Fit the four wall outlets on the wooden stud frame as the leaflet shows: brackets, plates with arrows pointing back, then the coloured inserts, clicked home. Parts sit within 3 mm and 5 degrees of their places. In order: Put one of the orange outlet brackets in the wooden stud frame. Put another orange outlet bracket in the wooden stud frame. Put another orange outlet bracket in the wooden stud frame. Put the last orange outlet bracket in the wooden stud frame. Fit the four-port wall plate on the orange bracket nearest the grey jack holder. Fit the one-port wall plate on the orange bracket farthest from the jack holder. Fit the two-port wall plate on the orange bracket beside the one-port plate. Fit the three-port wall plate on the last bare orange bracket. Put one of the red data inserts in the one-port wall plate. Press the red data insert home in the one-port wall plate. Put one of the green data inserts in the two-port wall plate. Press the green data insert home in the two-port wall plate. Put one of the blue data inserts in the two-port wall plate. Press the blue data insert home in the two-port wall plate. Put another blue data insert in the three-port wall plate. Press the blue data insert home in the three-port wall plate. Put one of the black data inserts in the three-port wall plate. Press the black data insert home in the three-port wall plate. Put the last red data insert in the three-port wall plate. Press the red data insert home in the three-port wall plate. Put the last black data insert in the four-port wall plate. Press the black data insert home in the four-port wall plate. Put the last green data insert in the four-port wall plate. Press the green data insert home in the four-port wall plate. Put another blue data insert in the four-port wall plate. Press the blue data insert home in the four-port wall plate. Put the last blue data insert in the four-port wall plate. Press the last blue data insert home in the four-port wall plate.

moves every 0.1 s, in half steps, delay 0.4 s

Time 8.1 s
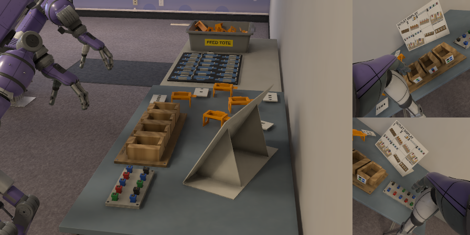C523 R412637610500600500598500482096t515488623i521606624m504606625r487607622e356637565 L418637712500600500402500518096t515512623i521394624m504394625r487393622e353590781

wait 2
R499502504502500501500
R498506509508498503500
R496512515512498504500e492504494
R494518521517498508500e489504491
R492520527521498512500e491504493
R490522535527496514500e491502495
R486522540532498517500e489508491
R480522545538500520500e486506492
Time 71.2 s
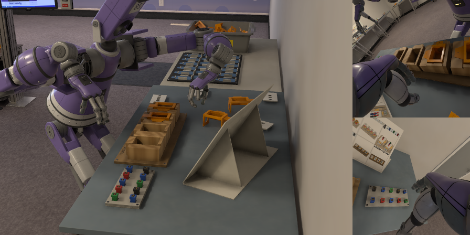C523 R432647608500600500576500435096t515488623i521606624m504606625r487607622e346632634 L523674705500600501587500549028t515474624i524431625m506432625r490460566e532627786

L526494554501576498500e499496482
L525500553503572500500e503498487
L521514544503560500500e501498493
L517530534504546498500e502496497
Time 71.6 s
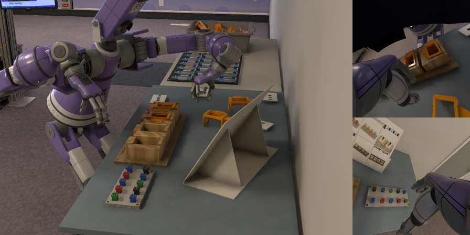C523 R432647608500600500576500435096t515488623i521606624m504606625r487607622e346631634 L528673716500600500600500500028t515474624i524431625m506432625r490460566e533628782

L510524520504528498500e501496498
L504510508e500496497
hold
L500500500500500500500
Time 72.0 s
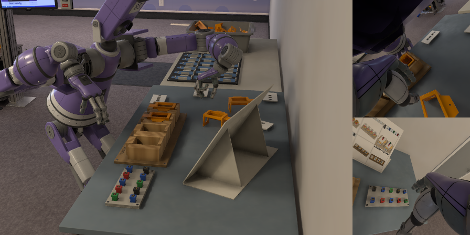C523 R432647608500600500576500435096t515488623i521606624m504606625r487607622e346632634 L533674726499600499590500455028t515474624i524431625m506432625r490460566e533628780

hold
L500506500
L500532500500498500500
L502558501
L503570500500498500500
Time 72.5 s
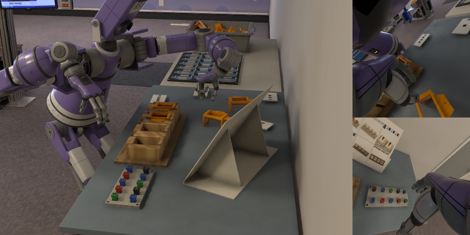C523 R432647608500600500576500435096t515488623i521606624m504606625r487607622e346631634 L534677728500600500585500448028t515474624i524431625m506432625r490460566e533627780

L503564500e501522498
L500550500e502516494
L500534500e500508500
L500518500
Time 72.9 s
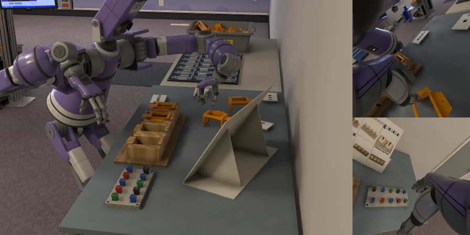C523 R432647608500600500576500435096t515488623i521606624m504606625r487607622e346631634 L534685728500600500586500449028t515474624i524431625m506432625r490460566e533630780

hold
hold
L500500500t500498500i500503500m500503500
Lt500495500i500505500m500505500
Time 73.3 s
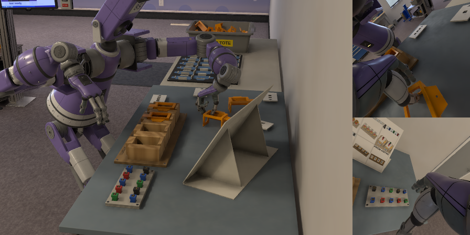C523 R432647608500600500576500435096t515488623i521606624m504606625r487607622e346632634 L534694728500600500586500449028t515474624i524431625m506432625r490460566e533633779

Li500505500m500505500
Lt500496500i500506500m500505500
Lt500497500i500506500m500505500
Lt500497500i500506500m500505500
Lt500496500i500506500m500505500
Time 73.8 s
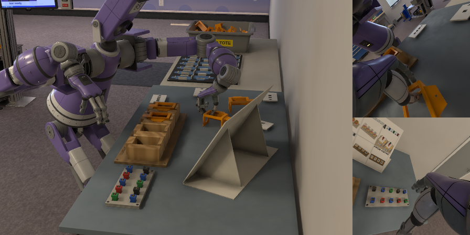C523 R432647608500600500576500435096t515488623i521606624m504606625r487607622e346632634 L534694728500600500586500449021t515471624i524435626m506436625r490460566e533634779

Lt500496500i500506500m500506500
Lt500501500m500506500
Lt500496499i499503499m500502499
Lt501488496i499505497m500503497r500500498
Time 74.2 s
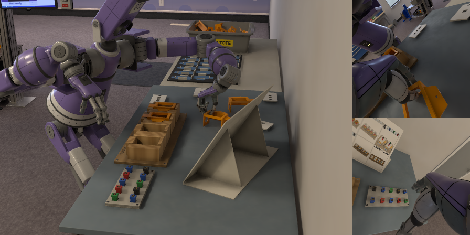C523 R432647608500600500576500435096t515488623i521606624m504606625r487607622e346632634 L534694728500600500586500449011t515468624i524442626m506442626r490460566e533634779

Lt502481494i498506497m500505496r500500497
Lt502481494i498507497m499507496
Li498509497r500500497
Lm499508496r500500497
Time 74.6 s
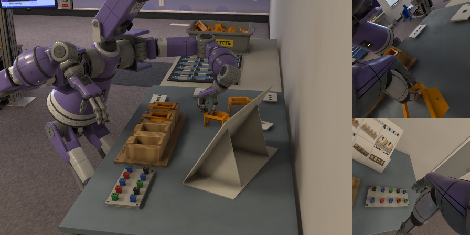C523 R432647608500600500576500435096t515488623i521606624m504606625r487607622e346632634 L534694728500600500586500449008t515468625i524445626m506445626r490460566e533633779

Lt501484494
L500498500r500500497
L500488500
L500474500r500499497
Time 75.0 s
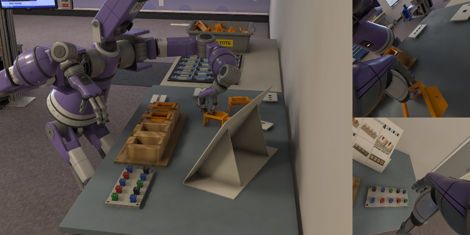C523 R432647608500600500576500435096t515488623i521606624m504606625r487607622e346632634 L534694728500600500586500449006t515465624i524444626m506444625r490460562e533634779

L500456500
L500446500
L500460500r500499499
L500482500
